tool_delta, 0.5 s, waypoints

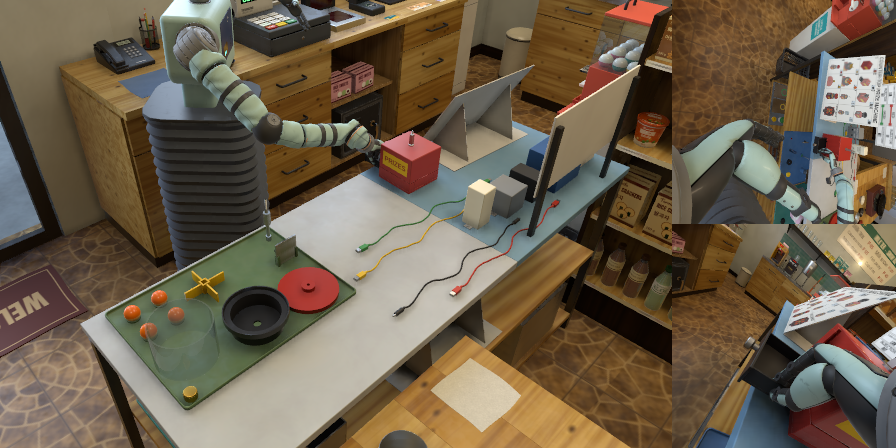R 144 1028 1665, 5 98 19, 84 -15 52, 0, tips 12 32 104, 20 43 106, 5 45 105. L -121 689 2120, 34 8 -94, -39 -89 -22, 81, tips 13 10 103, 18 -89 104, 3 -90 105. Base. Camera 1063, 0 62 79, 100 -1 0

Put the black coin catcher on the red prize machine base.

R497501500501498502500t503511496i500500499m500494497 L499500499500500500500m500500500 B500500500
